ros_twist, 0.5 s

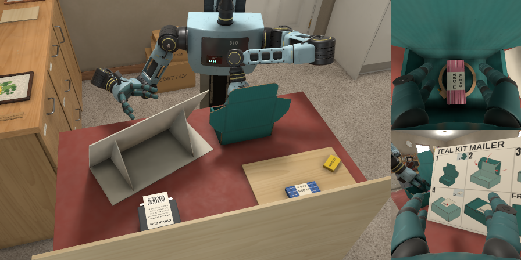R 423 -312 139, 56 82 -7, 82 -57 -5, 112, tips 19 -66 131, 19 66 131, -19 66 131, -19 -66 131. L 419 63 78, 55 15 -82, 27 -96 0, 81, tips 19 49 131, 19 -49 131, -19 -49 131, -19 49 131. Base. Camera 1354 -88 975, -69 -2 -72, -3 100 0

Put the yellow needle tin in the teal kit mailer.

right_twist: {linear: {x: 0.000, y: 0.000, z: 0.000}, angular: {x: 0.00, y: 0.00, z: 0.00}}
right_gripper: {position: 0.112}
right_thumb: {thumb_x: 0.000, thumb_y: 0.000, thumb_z: 0.000}
right_index: {index_x: 0.000, index_y: 0.000, index_z: 0.000}
right_middle: {middle_x: 0.000, middle_y: 0.000, middle_z: 0.000}
right_ring: {ring_x: 0.000, ring_y: 0.000, ring_z: 0.000}
left_twist: {linear: {x: -0.086, y: 0.106, z: 0.180}, angular: {x: -0.04, y: 0.13, z: 0.00}}
left_gripper: {position: 0.080}
left_thumb: {thumb_x: 0.000, thumb_y: 0.000, thumb_z: 0.000}
left_index: {index_x: 0.000, index_y: 0.000, index_z: 0.000}
left_middle: {middle_x: 0.000, middle_y: 0.000, middle_z: 0.000}
left_ring: {ring_x: 0.000, ring_y: 0.000, ring_z: 0.000}
cmd_vel: {linear: {x: 0.000, y: 0.000}, angular: {z: 0.000}}
